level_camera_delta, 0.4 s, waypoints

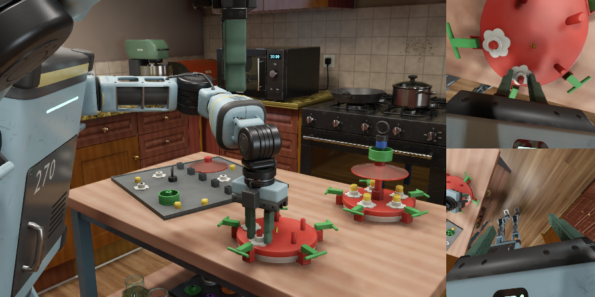R 11 48 530, 0 100 0, 2 0 -100, 110. L 71 423 877, 1 100 1, 81 0 -59, 31. Base. Camera 473, 0 25 97, 100 2 0

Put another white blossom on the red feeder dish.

R499499500500500500500 L498476511499499501500 B500500500
